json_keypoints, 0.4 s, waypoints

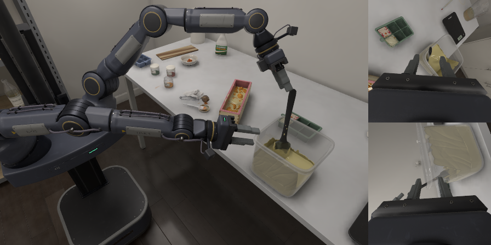R 618 464 157, 63 76 -18, -13 -12 -98, 40. L 592 631 263, 62 12 -78, 65 -64 41, 50. Camera 873 6 654, -60 45 -66, 62 79 -3
{"right": {"points": [542.4, 372.8, 178.5, 621.3, 467.7, 186.9, 613.8, 460.2, 127.8]}, "left": {"points": [517.5, 615.6, 356.0, 614.2, 608.3, 277.2, 568.9, 652.7, 248.4]}}

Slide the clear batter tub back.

{"right": {"points": [517.5, 340.5, 185.8, 596.4, 435.4, 194.2, 588.9, 427.9, 135.2]}, "left": {"points": [529.9, 544.8, 351.3, 619.0, 558.6, 265.3, 563.1, 581.2, 236.9]}}
